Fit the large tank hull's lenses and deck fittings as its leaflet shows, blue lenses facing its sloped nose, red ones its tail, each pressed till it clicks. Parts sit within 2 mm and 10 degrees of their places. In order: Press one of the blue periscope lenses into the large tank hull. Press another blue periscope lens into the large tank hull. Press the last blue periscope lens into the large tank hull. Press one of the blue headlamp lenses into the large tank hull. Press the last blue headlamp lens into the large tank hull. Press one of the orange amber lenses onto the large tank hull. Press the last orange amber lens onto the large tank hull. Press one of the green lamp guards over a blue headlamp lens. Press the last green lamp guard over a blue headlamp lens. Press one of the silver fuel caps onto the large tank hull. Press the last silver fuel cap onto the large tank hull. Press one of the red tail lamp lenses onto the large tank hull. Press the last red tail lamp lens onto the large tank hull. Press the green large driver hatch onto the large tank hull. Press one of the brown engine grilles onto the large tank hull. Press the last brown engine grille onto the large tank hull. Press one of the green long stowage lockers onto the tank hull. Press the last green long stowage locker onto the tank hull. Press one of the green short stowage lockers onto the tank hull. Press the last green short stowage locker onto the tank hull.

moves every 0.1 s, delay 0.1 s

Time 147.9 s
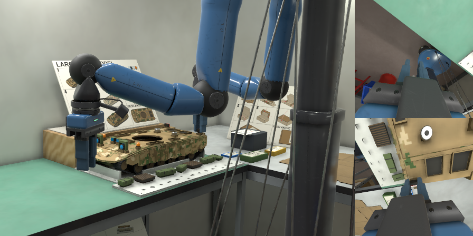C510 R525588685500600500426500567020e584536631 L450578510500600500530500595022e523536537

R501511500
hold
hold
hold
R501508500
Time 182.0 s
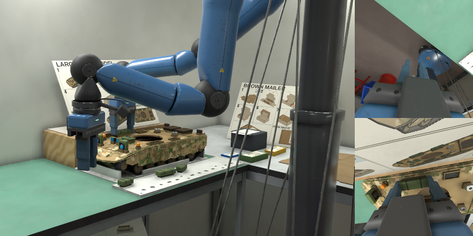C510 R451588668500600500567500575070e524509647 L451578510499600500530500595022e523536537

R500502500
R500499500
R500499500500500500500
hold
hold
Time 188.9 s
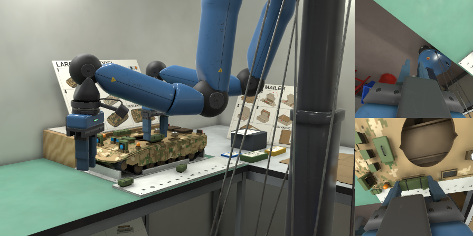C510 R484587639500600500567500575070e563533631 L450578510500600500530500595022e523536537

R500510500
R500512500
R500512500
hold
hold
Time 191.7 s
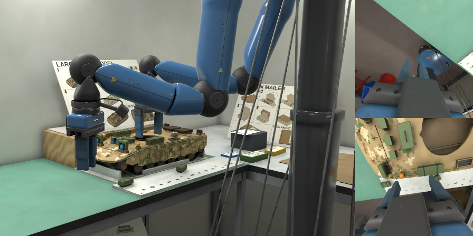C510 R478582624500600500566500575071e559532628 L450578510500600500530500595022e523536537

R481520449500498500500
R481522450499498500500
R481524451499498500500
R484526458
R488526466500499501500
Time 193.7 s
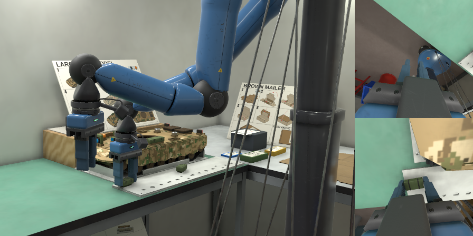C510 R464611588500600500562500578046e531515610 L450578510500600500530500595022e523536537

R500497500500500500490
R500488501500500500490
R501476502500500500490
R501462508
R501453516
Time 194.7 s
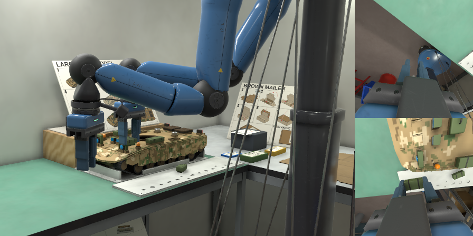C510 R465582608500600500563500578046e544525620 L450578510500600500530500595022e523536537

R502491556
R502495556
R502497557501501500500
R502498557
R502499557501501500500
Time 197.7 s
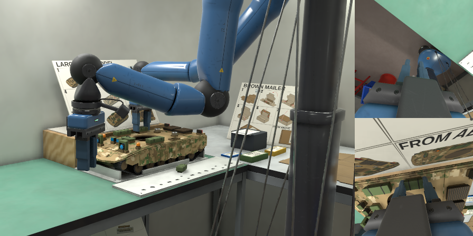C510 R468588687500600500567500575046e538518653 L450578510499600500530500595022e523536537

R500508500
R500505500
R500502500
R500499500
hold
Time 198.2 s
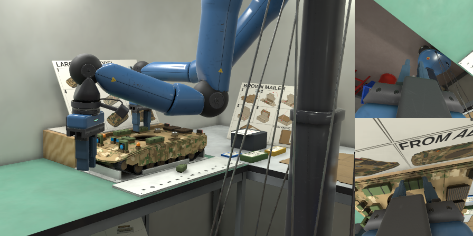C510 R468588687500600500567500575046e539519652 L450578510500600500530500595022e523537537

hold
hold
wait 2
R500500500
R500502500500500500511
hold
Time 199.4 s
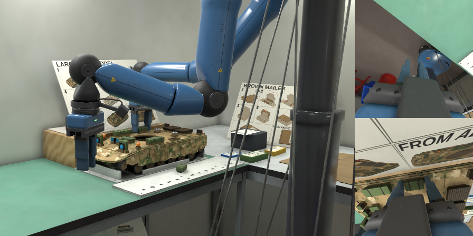C510 R467589687500600500567500575057e539518652 L450578510500600500530500595022e523536537

hold
R501487499
R503475497
R512474484500498500500
R522480469500496500500
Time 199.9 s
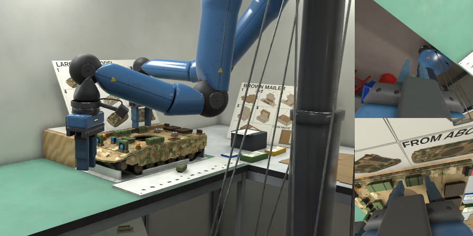C510 R469582686500600500566500575057e542522650 L450578510500600500530500595022e523536537

R531489458500494500500
R536498452500492499500
R537504450500490499500
R536508451500490499500
R536512451499490499500
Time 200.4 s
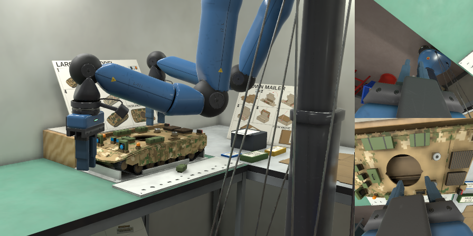C510 R486579661500600501555500584057e564533635 L450578510500600500530500595022e523536537

R536515452499490500500
R534522454499490500500
R531529458499491499500
R524535468500493499500
R516538478500494500500
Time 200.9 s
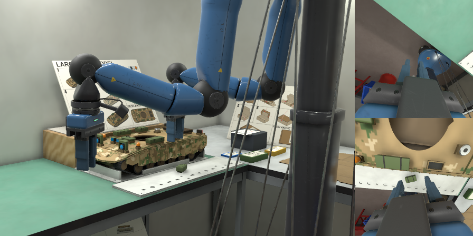C510 R503589638500600500540500592057e582536629 L450578510500600500530500595022e523536537

R508532488
R503521496
R501510500
hold
hold
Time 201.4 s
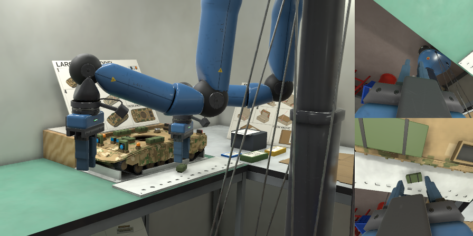C510 R508603632500600500535500594057e587537628 L450578510500600500530500595022e523536537

hold
R501509500
R501517500
R500516500
R500512500
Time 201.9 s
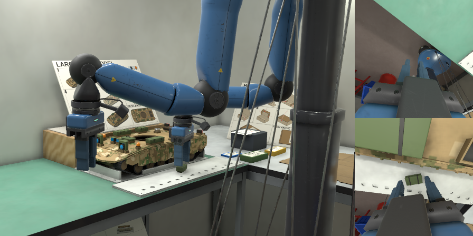C510 R508608632500600500535500594057e586537628 L450578510500600500530500595022e523536537

R500508500
R500504500500500500460
R500501500500500500460
R500500500500500500460
hold
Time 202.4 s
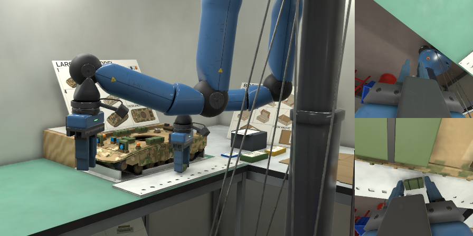C510 R508611632500600500535500594057e586537628 L450578510500600500530500595022e523536537

R500499500
R500499500500500500460
R500498500500500500490
R500488500500500500490
R499475503500502500490
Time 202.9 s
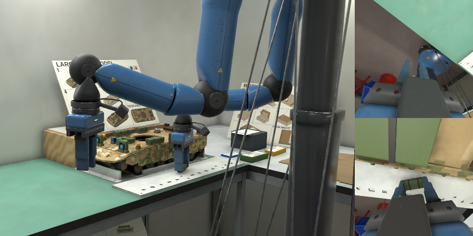C510 R508611632500600500535500594046e586537628 L450578510500600500530500595022e523536537

R497463511500508500500
R495456521500513500500
R491458531500516500500
R488464539500517500500
R488473540500515499500
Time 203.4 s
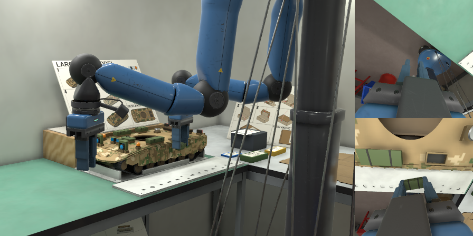C510 R505589643499600500554501584046e582536629 L450578510500600500530500595022e523536537

R490481536500512499500
R493494525501508500500
R496504514
R499505505
R500501501
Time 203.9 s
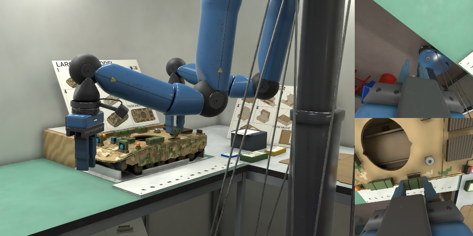C510 R501584657500600500566500575046e576536632 L450578510500600500530500595022e523536537

hold
hold
R500504500
R500507500
R501508500500501500500
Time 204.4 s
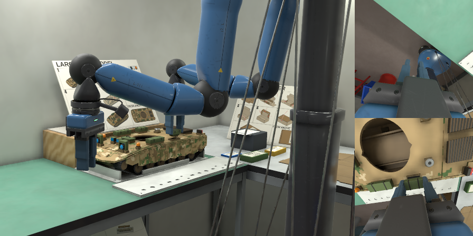C510 R501585657500600500566500575046e576536632 L450578510500600500530500595022e523536537

R500508500
R500510500
R500512500
R501511500
hold
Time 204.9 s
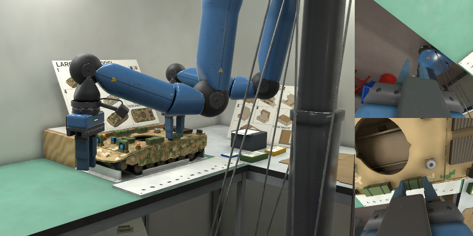C510 R501588658500600500567500574046e576536632 L450577510499600500530500595022e523536537

hold
R501508500
R500505500
R500502500
R500499500
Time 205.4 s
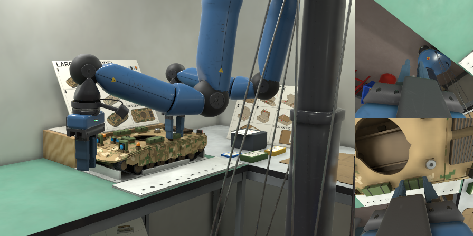C510 R501588658500600500567500574046e576536632 L450578510500600500530500595022e523537537

hold
hold
hold
R500498500
hold
hold
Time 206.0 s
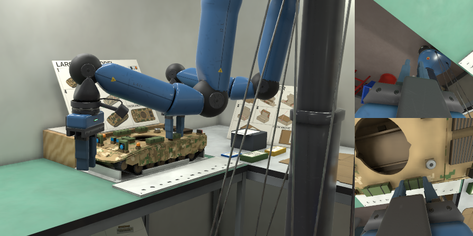C510 R501588658500600500567500574046e576536632 L450578510500600500530500595022e523537537

R500500500
R500501500500500500511
R500502500
hold
hold
hold
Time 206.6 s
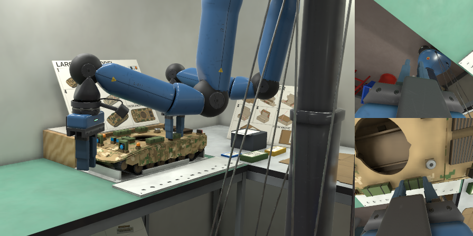C510 R501589658500600500567500574055e576536632 L450578510500600500530500595022e523536537

hold
hold
hold
R501487499
R503475500 L500500500500500500540
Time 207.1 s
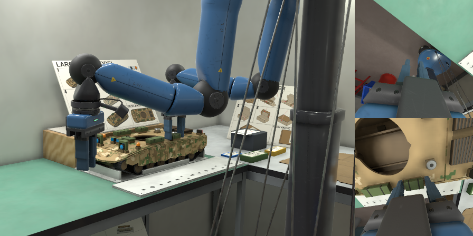C510 R501589658500600500567500574057e576536632 L450578510500600500530500595022e523536537

R517471500 L500500500500500500540
R533473499500500500537 L500500500500500500540
R546480499 L501499500500500500540
R554489499 L501499500500500500540
R552496499 L501499500500500500540
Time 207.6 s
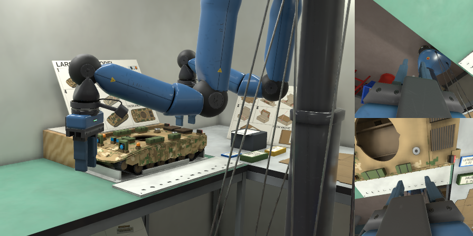C510 R517575657500600500567500574057e591537627 L450578510500600500530500595046e523536537

R544501499 L500500500500500500540
R529505500
R516508500
R507506500
R502502500
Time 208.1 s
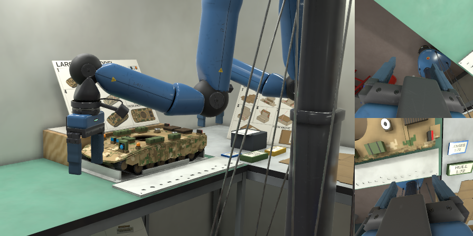C510 R534576657500600500567500574094e603535620 L450578510500600500530500595093e523536537

hold
hold
hold
hold
hold
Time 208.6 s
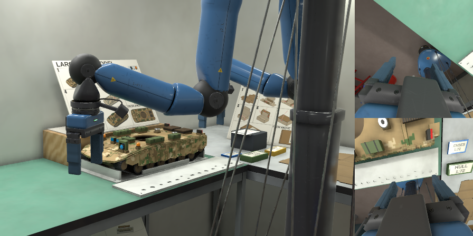C510 R534577657500600500567500574094e603535620 L450578510500600500530500595093e523536537

hold
hold
hold
hold
hold
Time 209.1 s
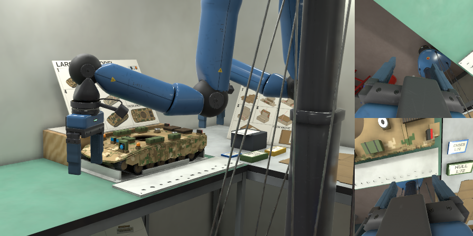C510 R534577657500600500567500574094e603535620 L450578510500600500530500595093e523536537

done
